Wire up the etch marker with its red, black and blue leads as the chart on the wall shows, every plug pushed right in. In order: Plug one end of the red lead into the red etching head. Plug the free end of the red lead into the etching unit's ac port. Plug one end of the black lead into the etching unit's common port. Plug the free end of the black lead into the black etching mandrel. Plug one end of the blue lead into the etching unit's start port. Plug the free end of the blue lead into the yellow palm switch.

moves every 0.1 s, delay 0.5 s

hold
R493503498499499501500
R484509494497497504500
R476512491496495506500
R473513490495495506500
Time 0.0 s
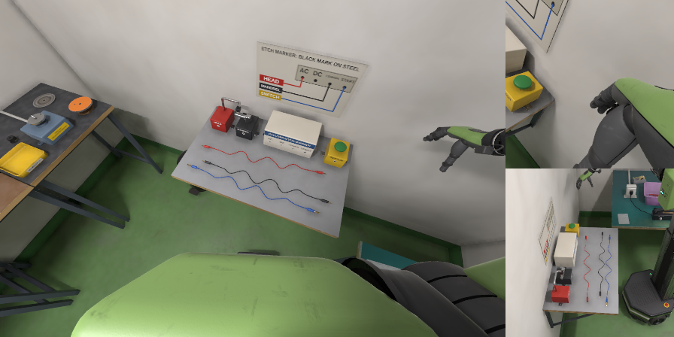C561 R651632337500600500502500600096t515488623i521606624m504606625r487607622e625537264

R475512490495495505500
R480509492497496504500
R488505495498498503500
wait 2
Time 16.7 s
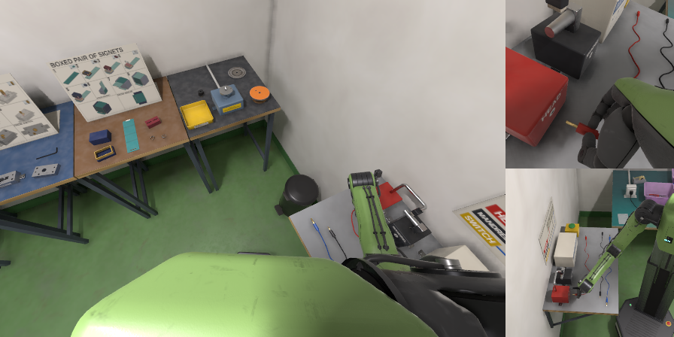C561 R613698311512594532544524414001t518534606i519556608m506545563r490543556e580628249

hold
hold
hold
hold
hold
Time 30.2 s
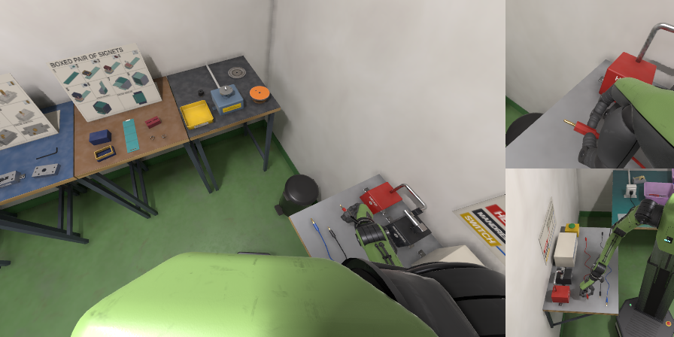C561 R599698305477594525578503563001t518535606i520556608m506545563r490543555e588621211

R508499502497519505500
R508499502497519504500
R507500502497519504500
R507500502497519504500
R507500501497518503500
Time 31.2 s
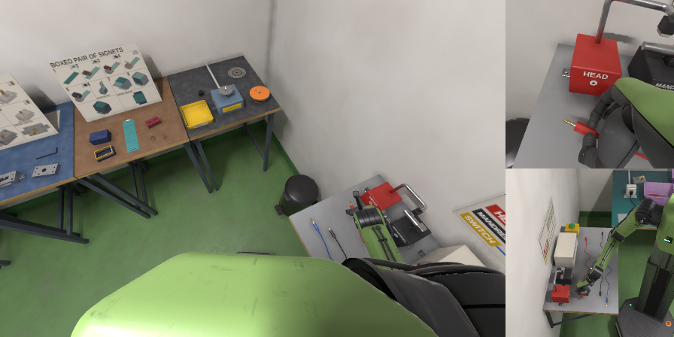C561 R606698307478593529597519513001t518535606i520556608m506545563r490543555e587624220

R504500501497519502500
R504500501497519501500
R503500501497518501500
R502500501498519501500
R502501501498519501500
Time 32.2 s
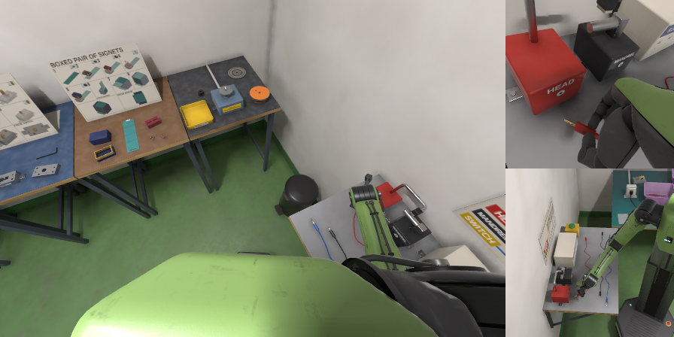C561 R610698308493595531580524444001t518534606i518556608m506545563r490543555e583628236

R500503501497515499500
R500502501498512499500
R500501501499509499500
R500501501499506499500
hold
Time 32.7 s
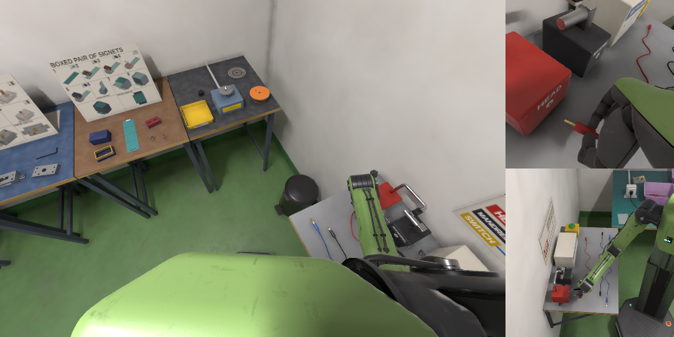C561 R611700309505596526553520417001t518534606i518556608m506545563r490543555e579628250

hold
hold
R502499500502498499500
R505499500505497498500
R506499500506497497500
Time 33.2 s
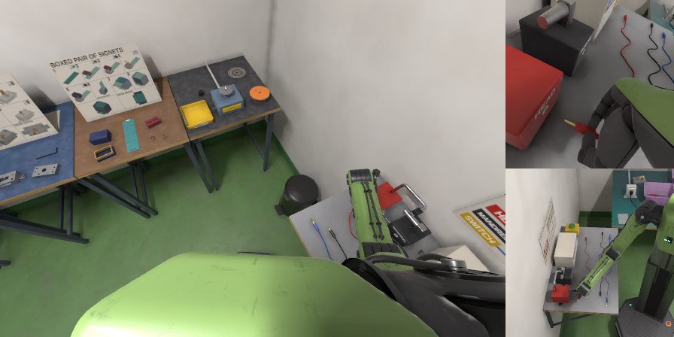C561 R612701310510597523540517410001t518534606i518556608m506545563r490543555e578627255

R506499501506497497500
R507499503
R508499505
R508499505
R507500504
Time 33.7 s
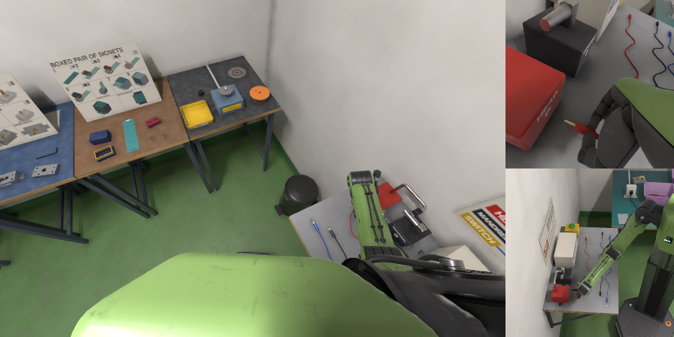C561 R613701310511596527543520412001t518534606i518556608m506545563r490543555e579628253

R507499504499500500500
R507499503
hold
hold
hold
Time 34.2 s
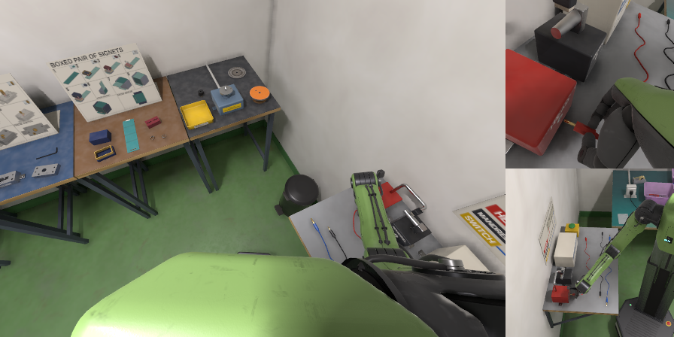C561 R617700312512594531545523414001t518534606i518556608m506545563r490543555e581627252

hold
R502500501t501513493i503486491r500500501
R503500501t502517490i504483488
R504499502
R505499503500500500500t502518490i504482488
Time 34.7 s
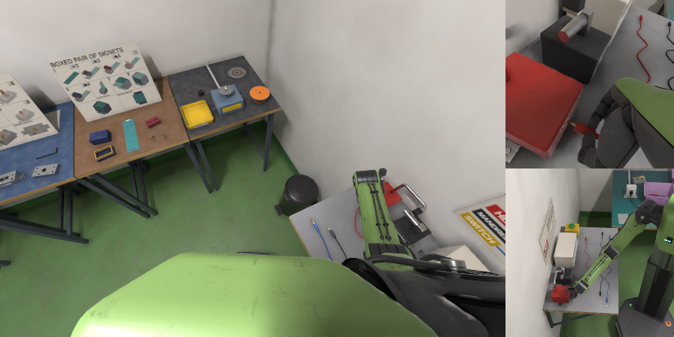C561 R619700313513594530545522413001t518534606i518556608m506545563r490543555e582626255

R506499504r500500499
R507500504
R508499505
R509499506
R510500506
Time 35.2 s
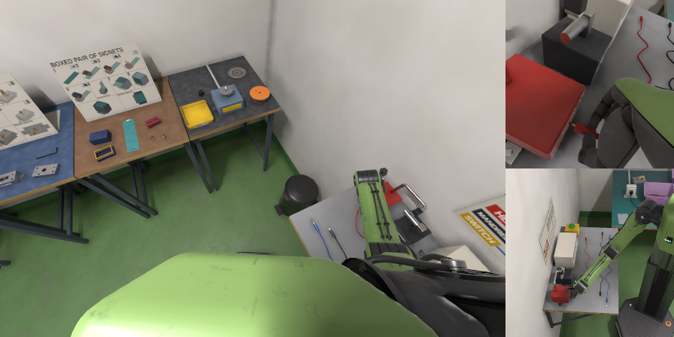C561 R620700313513594530545522413001t518535606i519556608m506545563r490543556e582626255

R510500506
R507500505500500500500
hold
hold
R504500503
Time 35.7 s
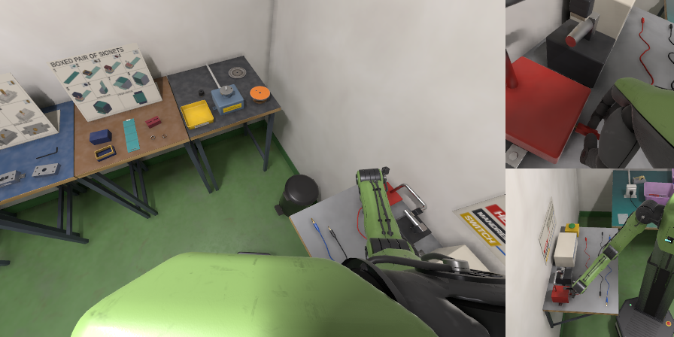C561 R623700315513595530545521413001t516535606i518556609m506545563r490543555e584625258

R501500501
R498501500t506518489i504482487
R496501499
R496501499
hold
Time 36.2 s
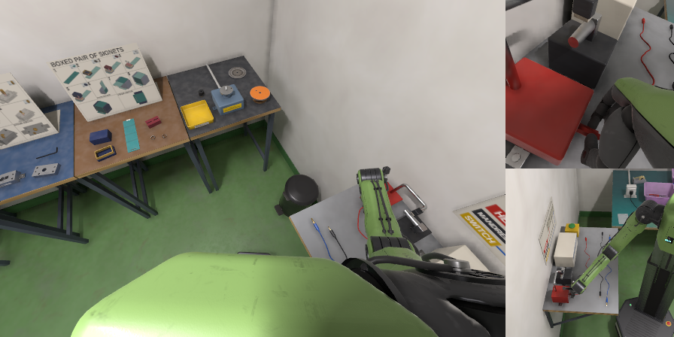C561 R624700315513595529545521413000t515535606i518556609m506545563r490543555e584624258

hold
R499500500t503514492i503486491
R501500500t501505498i501495498
Rt500499500i500501500
R500499500t500498500i500502500
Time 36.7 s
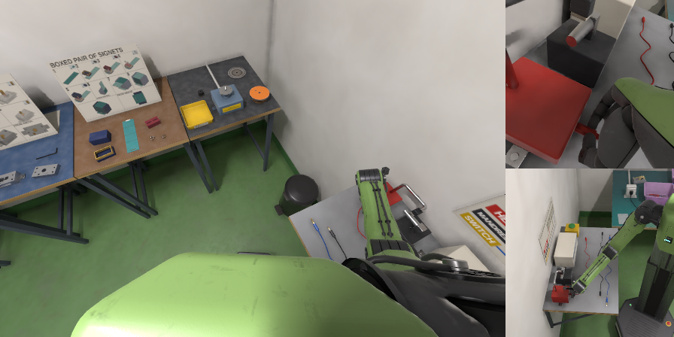C561 R622700314513594530545521413001t518534606i519555609m506545563r490543555e582625256

R498496499t500496500i499503500
R496492497500500499500t500495500i499504500
R491486492t500491500i499512499m500499505r500498504
R487481490499500498500t500495500i499510499m500498507r500497506
R491471499501501498500m500499509r500498508
R498462511502503497500m500500506
